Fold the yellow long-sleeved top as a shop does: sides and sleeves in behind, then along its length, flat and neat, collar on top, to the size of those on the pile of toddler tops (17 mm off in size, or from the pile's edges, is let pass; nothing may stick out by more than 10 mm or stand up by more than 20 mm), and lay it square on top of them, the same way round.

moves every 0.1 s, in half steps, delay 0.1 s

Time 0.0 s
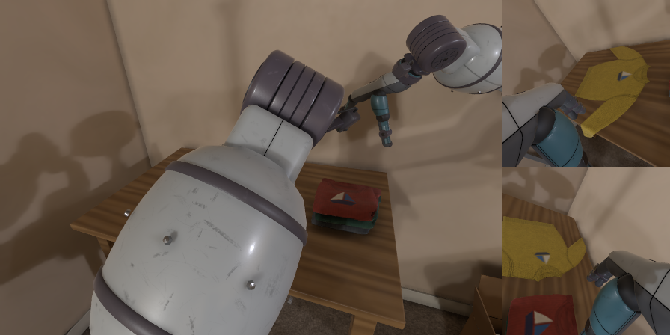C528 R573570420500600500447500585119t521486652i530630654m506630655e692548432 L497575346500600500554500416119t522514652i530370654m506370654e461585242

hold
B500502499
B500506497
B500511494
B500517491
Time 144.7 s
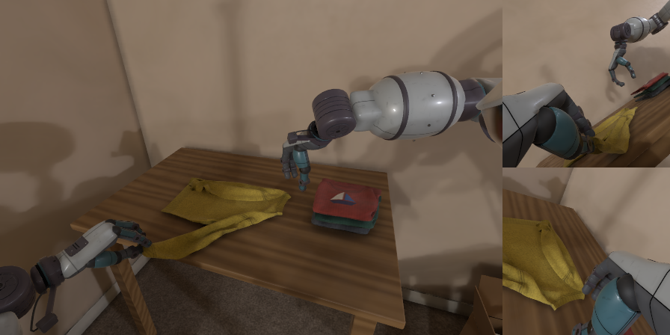C528 R527601415500600500468500595054t521521653i530595655m506595655e652542385 L424619371547567558458574448000t522450654i530432656m506437655e419637229

Rt562547483i503549490m500548500
Rt560571461i506570470m500572487
Rt525580446i506556468m500572471
Rt490565453i504528479m501546472
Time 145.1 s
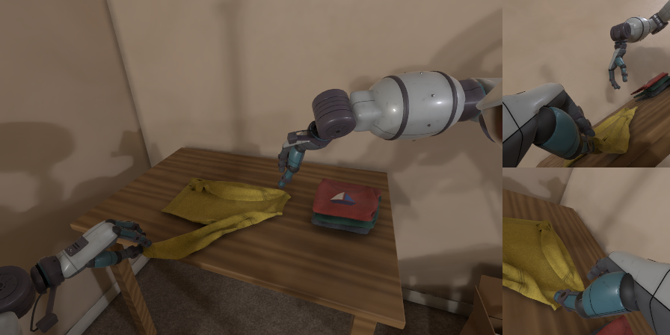C528 R527601415500600500468500595060t591577629i535658638m506656651e652542385 L424619371547567558458574448000t522450654i530432656m506437655e419637229

Rt481537473i502508492
Rt488511494i499497504m500504496
Rt497492507i492472522m499475517
Rt493474516i487432535m499417525
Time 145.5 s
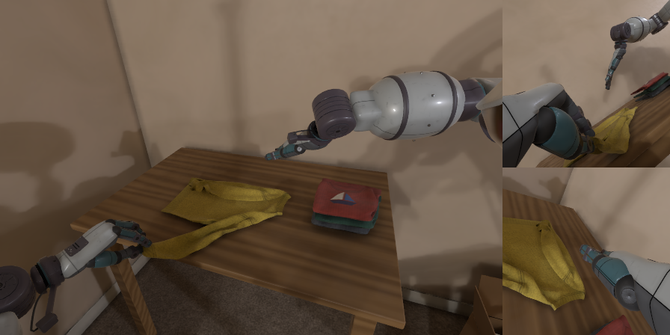C528 R527601415500600500468500595034t577625593i537672626m506687629e652542385 L424619371547567558458574448000t522450654i530432656m506437655e419637229

Rt480458514i491404526m501379487
Rt465448503i497419507m503402450
Rt463453492m502451442
Rt476472492
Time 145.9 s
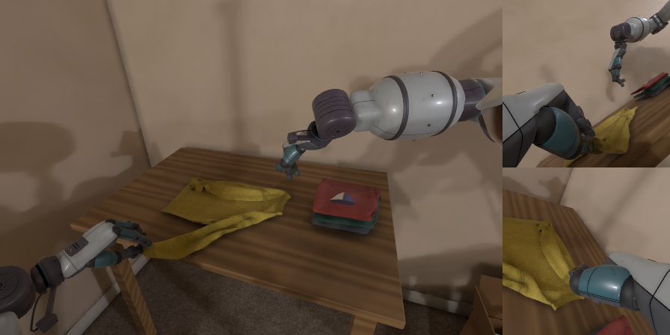C528 R527601415500600500468500595000t550578608i525572657m507560612e652542385 L424619371547567558458574448000t522450654i530432656m506437655e419637229

Rt488487496i500495498
Rt496498496i501494498
R497502501t498498498i501494498m500500499
R492506498502496501500i500497499
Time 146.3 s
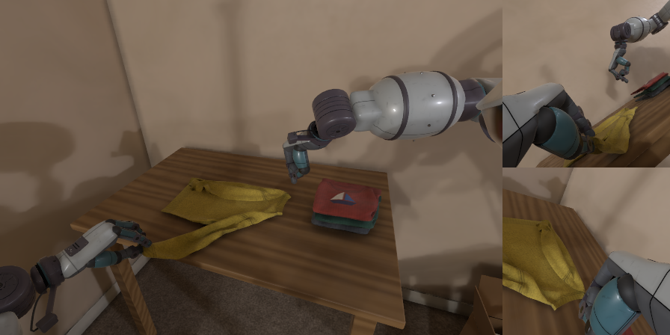C528 R527601415500600500468500595000t533556602i526561654m508554594e652542385 L424619371547567558458574448000t522450654i530432656m506437655e419637229

R482512495505494503500t498499498i500499500
R473518490508490502500i500499500
R465526488512486504500t499500499i500498499
R459532487513484505500i500501500e482518508
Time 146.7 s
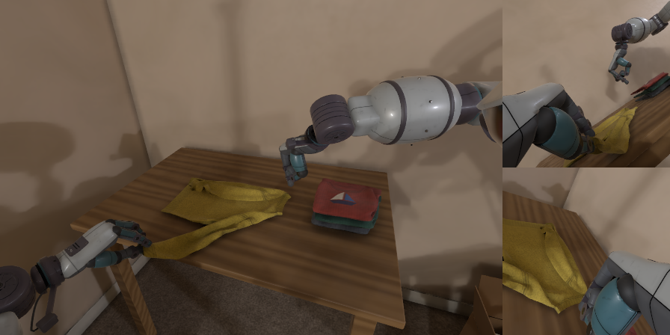C528 R522604414498600505462495592000t531554600i526559654m508554593e649546386 L424618371547567558458574447000t522450654i530432656m506437655e419637229

R456534488512484507500i500501500e482520508
R455532487514484508500i500501500e482524508
R455534487513484509500i500498500
R456534488513482509500i500498499
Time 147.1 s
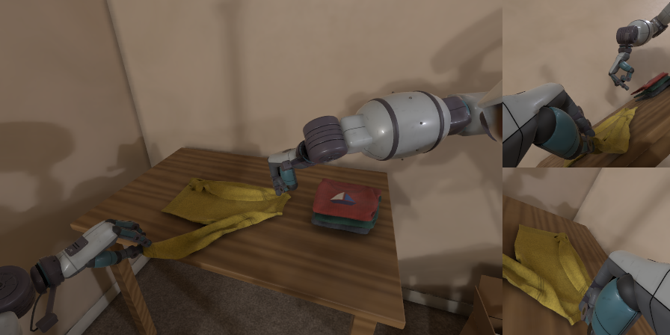C528 R513611412493599514452484586000t530555600i526559653m508554593e645550388 L424618371547567558458574448000t522450654i530432656m506437655e419636229

R456534488513482509500i500498500
R455532487513482509500i500501500e481536506
R459532487513484509500i500500501e484532505
R464528490510486510500i500501501e489530503
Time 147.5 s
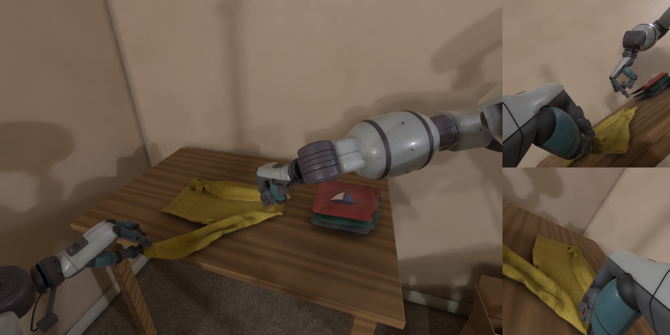C528 R502618410484596522442473577000t530555600i526558653m508554593e641558389 L424619372547567558458574447000t522450654i530432656m506437655e419637229

R472522492507488508500i500502501
R480514494504492505500
R488508496503496504500
hold
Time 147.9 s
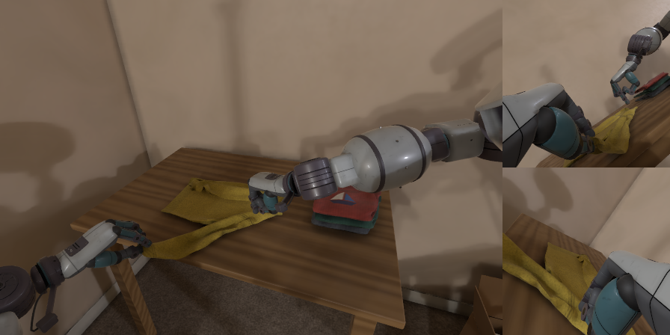C528 R497622408478594525438467571000t530555600i526560654m508554593e639562390 L424618372547567558458574447000t522450654i530432656m506437655e419637229

hold
hold
hold
R498504504502500501500
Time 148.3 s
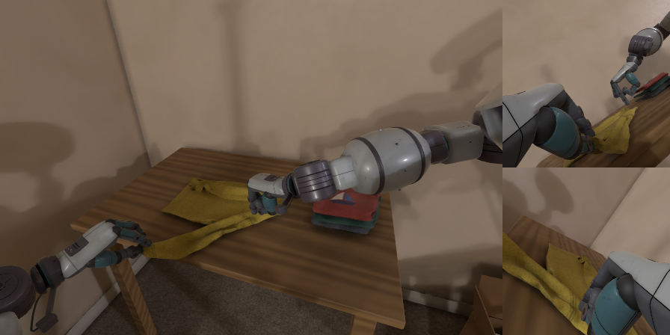C528 R497622408477594525438466571000t530555600i526560654m508554593e639562390 L424619371547567558458574448000t522450654i530432656m506437655e419637229

R498510508
R496518512504500502500
R495522513503500504500
R494526511503500504500
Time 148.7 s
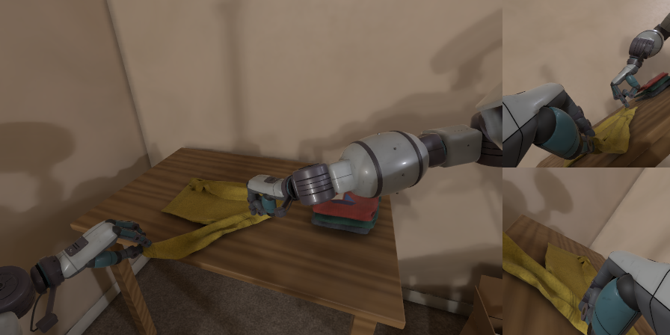C528 R496625410476593527439464570000t530555600i526560654m508554593e639566390 L424619371547567558458574447000t522450654i530432656m506437655e419637229

R497526510e494516499
R498528508e496512500
R497524505
R499522502
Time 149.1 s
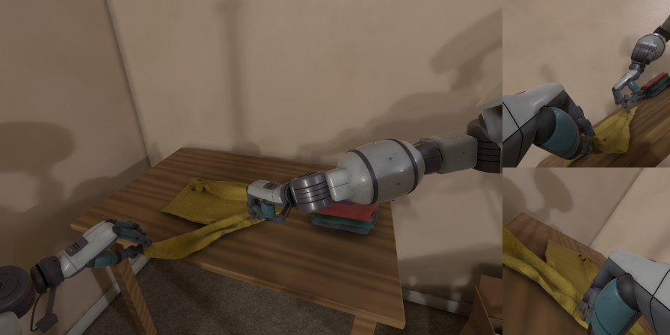C528 R495631412475593528439463570000t530555600i526560654m508554593e638569389 L424619371547567558458574447000t522450654i530432656m506437655e419637229

R500514500
R500508500
hold
hold
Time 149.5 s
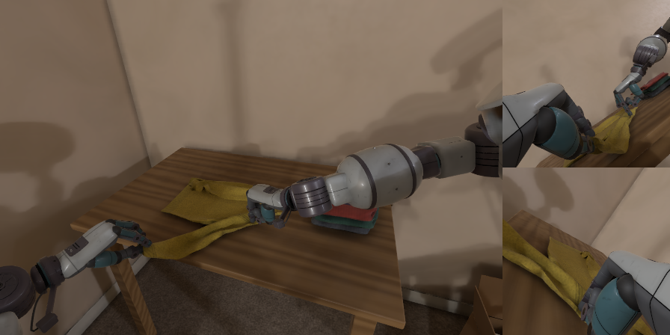C528 R495633412475593528439463570000t530555600i526560654m508554593e638571389 L424619371547567558458574448000t522450654i530432656m506437655e419637229

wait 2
R500502500
hold
R500504500
hold
R500504500
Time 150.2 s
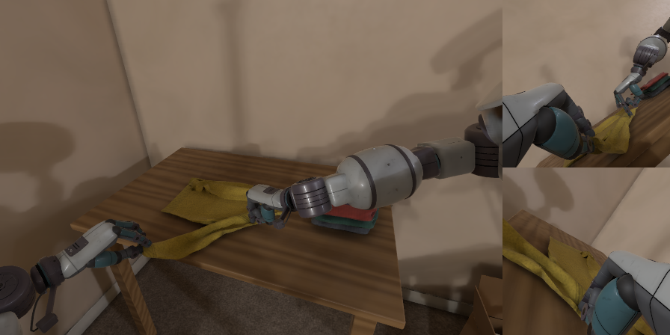C528 R495634412475593528439463570000t530555600i526560654m508554593e638571389 L424619371547567558458574448000t522450654i530432656m506437655e419637229

R501504498
R504504493
R507502488
R507502488
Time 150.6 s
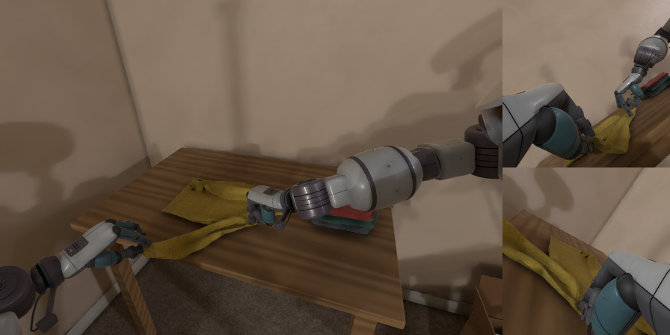C528 R495634412475593528439463570000t530555600i526560654m508554593e638572389 L424619371547567558458574448000t522450654i530432656m506437655e419637229

R507504488i500499500
R507504488
R507502488i500498499
R507502488i500497499
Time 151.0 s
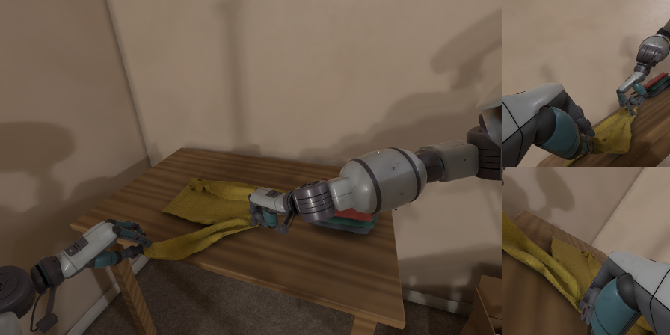C528 R497634409475593528439463570000t530555600i526561654m508554593e640573389 L424619371547567558458574448000t522450654i530432656m506437655e419637229

R505504487
R505504487
R505502487i500498499
R505502487
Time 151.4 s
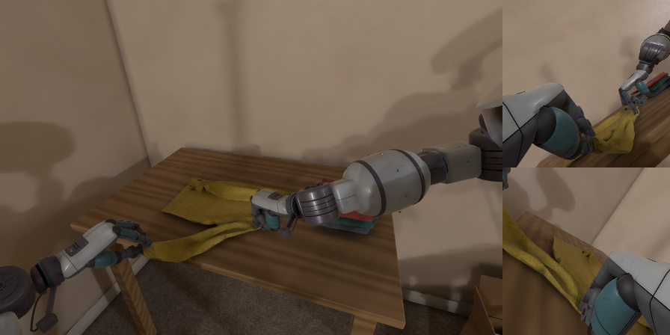C528 R498634406475593528439462570000t530554600i526561654m508554593e641574388 L424619371547567558458574448000t522450654i530432656m506437655e419637229

R507504488
R507504488
R505502491i500499500
hold
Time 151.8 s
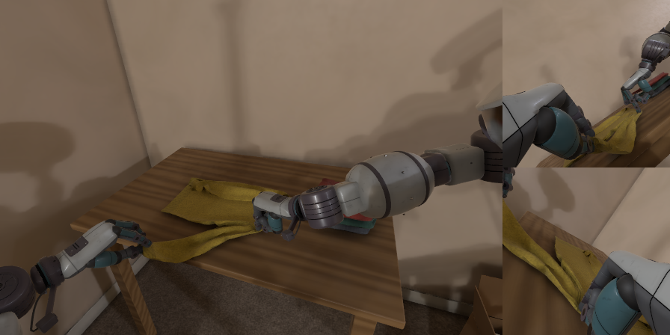C528 R499634403475593528439462570000t530554600i526560654m508554593e642574388 L424618371547567558458574448000t522450654i530432656m506437655e419637229

hold
hold
hold
R500496500
R500490500502500501500i500498499
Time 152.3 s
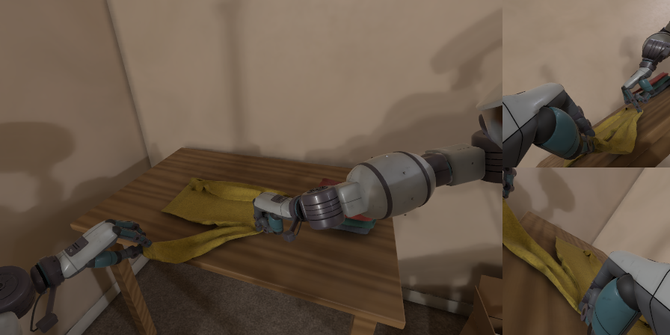C528 R500634403475593528439463570000t530554600i526560654m508554593e642574388 L424619371547567558458574448000t522450654i530432656m506437655e419637229

R500478500
R502470501504498502500i499500500
R504472505505498503500i500501501
R509482509504496505500
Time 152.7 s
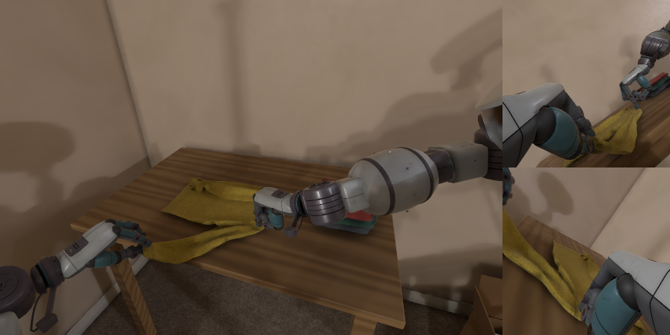C528 R500629403474592530439460568000t530554600i526560654m508554593e644573387 L424618371547567558458574448000t522450654i530432656m506437655e419637229

R515490519506494506500e530494491
R522496530508494506500e539500487
R529500536509494509500e544508481
R529502536509492509500
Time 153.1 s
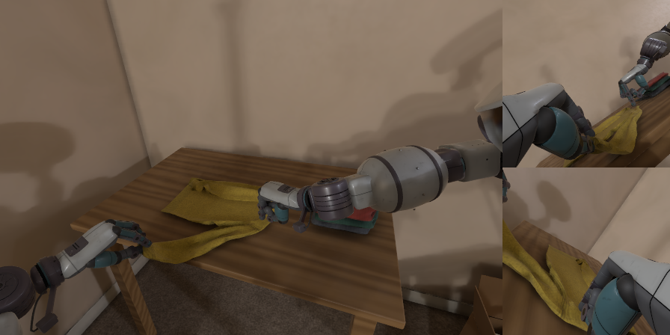C528 R504627409468589534438453563000t530554600i526560654m508554593e652573385 L424619371547567558458574448000t522450654i530432656m506437655e419637229

R522504530509494509500
R516508522507496508500
R510518515503496506500
R506526510504496505500
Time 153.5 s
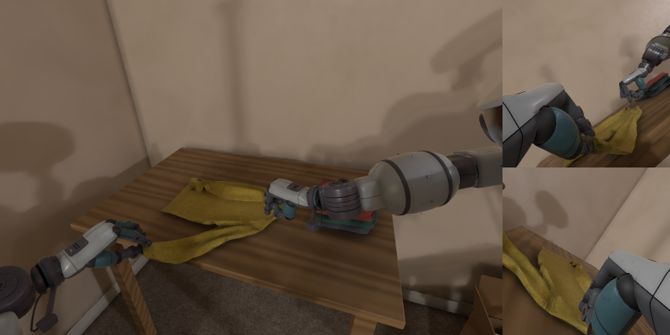C528 R507629414462585536439447559000t530554600i526560654m508554593e659577381 L424619371547567558458574448000t522450654i530432656m506437655e419637229

R503526504
R502518501
R500508500
hold
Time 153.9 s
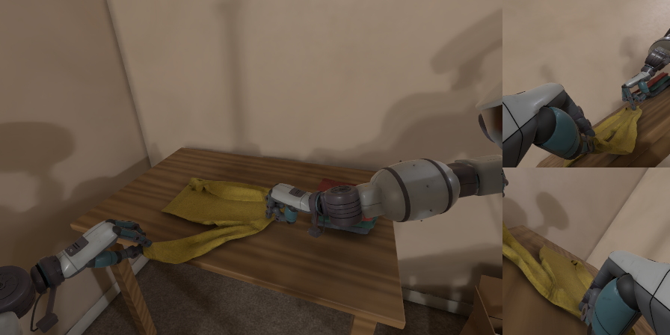C528 R508633415461584537438446557000t530554600i526560654m508554593e660580380 L424619371547567558458574448000t522450654i530432656m506437655e419637229

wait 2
R500502500
R500504500
R500504500
R500504500
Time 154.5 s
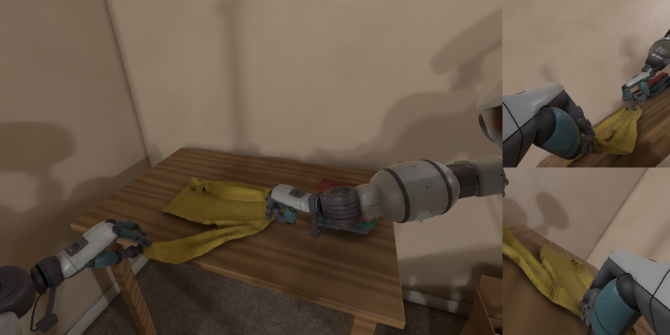C528 R508633415461584537439446557000t530554600i526560654m508554593e659581380 L424619371547567558458574448000t522450654i530432656m506437655e419637229

R500506500
R500506500
R500504500
hold
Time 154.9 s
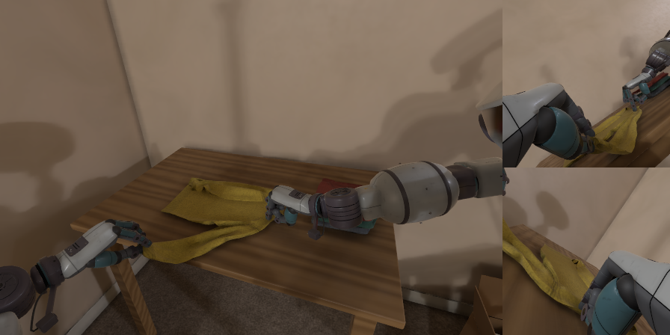C528 R508634415461584537439446557000t530554600i526560654m508554593e659582380 L424619371547567558458574448000t522450654i530432656m506437655e419637229

R500502500
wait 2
R500502500 L502492501
R500504500 L504484502
L504470505
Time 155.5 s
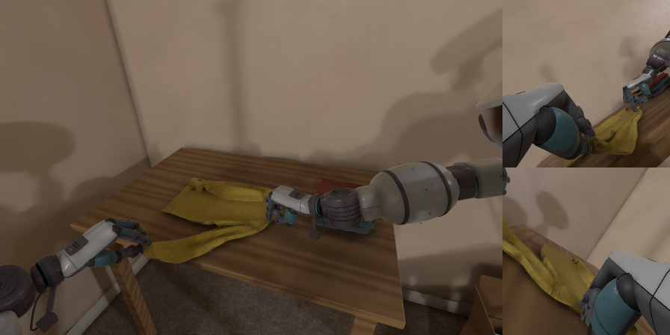C528 R508635415461584537439446557000t530554600i526560654m508554593e659582380 L424617372547567558458574448000t522450654i530432656m506437655e418636229

R500504500 L507460508
Ri499499500 L511446513499498502500
R500506500 L514436516498498504500
L518426521498498504500e466458518
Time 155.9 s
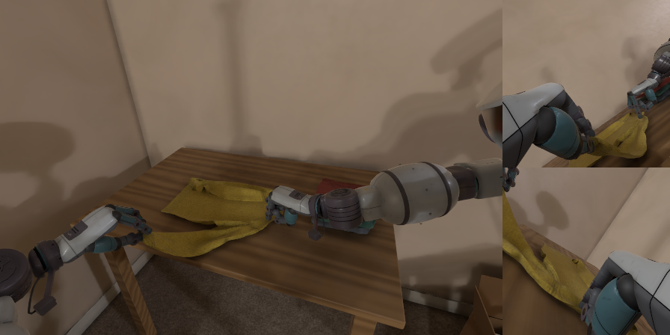C528 R508635415461584537439446557000t530555600i526561654m508554593e659582380 L426606374545568557458573447000t522450654i530432656m506437655e414631232

L520424526499496502500e464454521
Ri500498499 L522424530499496502500
Ri500497499 L525428534497496501500
L528428540497496501500
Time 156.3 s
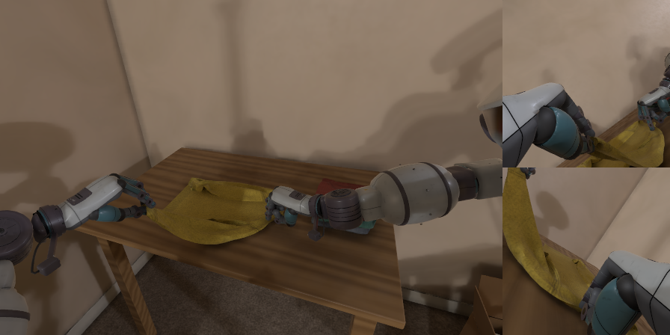C528 R508635415460584537439446557000t530555600i526561654m508554593e659582380 L431590380543570557458571444000t522450654i530432656m506437655e406621238

L530428546498494504500
Ri500497499 L533430549498494504500
L535434553497494501500
Ri500496499 L537444558497494501500
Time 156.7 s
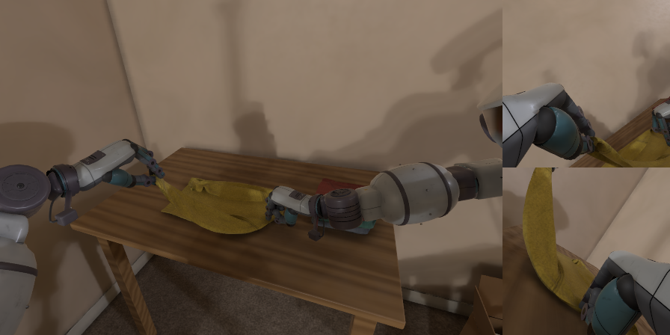C528 R508635415460584537439446557000t530555600i526561654m508554593e659582380 L438575391539573556459569440000t521450654i530432656m506437655e400610250

L536452560498494504500
L538460561498494504500
L540466565497494501500
L542470570496494503500
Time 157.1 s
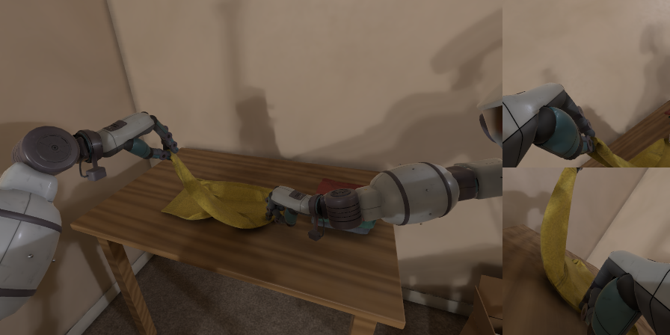C528 R508635415460584537439446557000t530554600i526560654m508554593e659582380 L446566404536575556460566437000t521450654i530432656m506437655e399604266

L542472574496494503500
L544476575496494503500
Ri500496499 L543482577496494503500
L543490577496494503500
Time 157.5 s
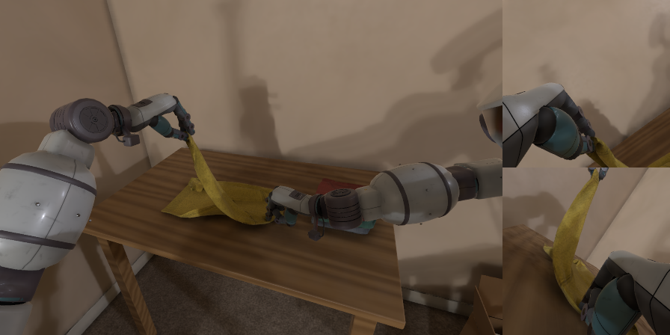C528 R508635415460584537439446557000t530554600i526560654m508554593e659582380 L454560420532578554461563433000t521450654i530432656m506437655e403601285

L543496577498494504500
L543504577499494502500
L543512577497494501500
Ri501495498 L542522579496494503500
